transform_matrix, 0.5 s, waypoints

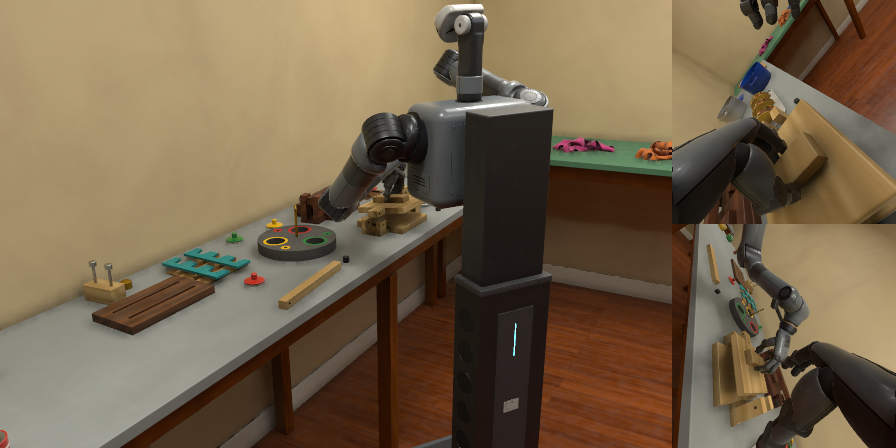R 508 -268 208, 52 25 -82, 16 91 38, 92, tips 17 -7 124, 29 101 125, 6 101 124, -13 40 67. L 585 -63 104, 18 12 -98, -53 85 1, 38, tips 17 -19 123, 26 -74 125, 6 -74 125, -14 -43 57. Base. Camera -1303 942 712, 88 -37 -31, -40 -92 -4
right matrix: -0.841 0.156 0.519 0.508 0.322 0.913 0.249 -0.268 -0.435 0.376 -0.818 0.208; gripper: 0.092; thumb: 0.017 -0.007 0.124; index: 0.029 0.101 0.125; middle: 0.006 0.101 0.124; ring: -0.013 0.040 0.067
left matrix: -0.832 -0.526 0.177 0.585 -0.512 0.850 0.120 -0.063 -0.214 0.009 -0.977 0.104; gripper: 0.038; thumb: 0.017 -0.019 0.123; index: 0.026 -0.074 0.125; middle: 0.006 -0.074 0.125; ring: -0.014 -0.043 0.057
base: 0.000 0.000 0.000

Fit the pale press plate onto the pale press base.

right matrix: -0.840 0.155 0.519 0.507 0.322 0.913 0.249 -0.268 -0.436 0.376 -0.818 0.209; ring: -0.013 0.040 0.066
left matrix: -0.828 -0.535 0.167 0.587 -0.523 0.845 0.113 -0.061 -0.201 0.006 -0.980 0.098; gripper: 0.024; thumb: 0.023 -0.065 0.104; index: 0.024 -0.048 0.117; middle: 0.006 -0.050 0.115; ring: -0.013 -0.043 0.056
